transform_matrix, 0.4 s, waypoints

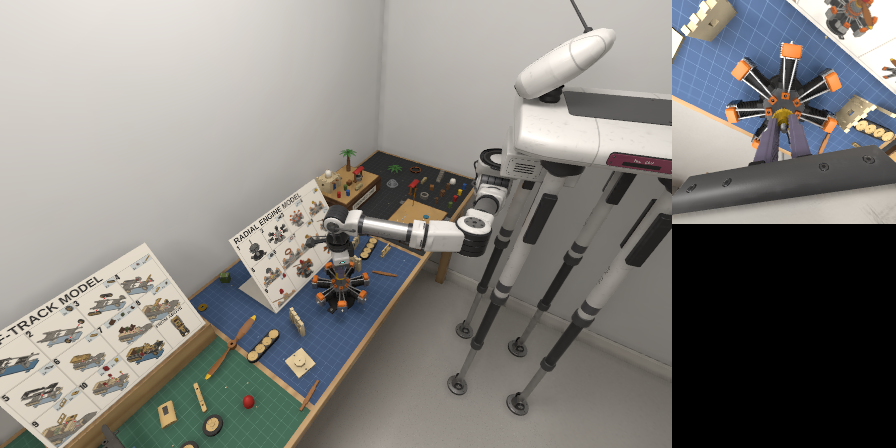R 641 422 143, -2 -2 -100, 53 -85 0, 15. Base. Camera 355 1085 965, 31 -70 -65, -92 -38 -3
matrix: 0.849 0.528 -0.020 0.641 0.528 -0.849 -0.016 0.422 -0.026 0.003 -1.000 0.143; gripper: 0.015
base: 0.000 0.000 0.000

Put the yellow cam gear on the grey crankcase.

matrix: 0.849 0.528 -0.019 0.641 0.528 -0.849 -0.015 0.422 -0.024 0.003 -1.000 0.113; gripper: 0.010
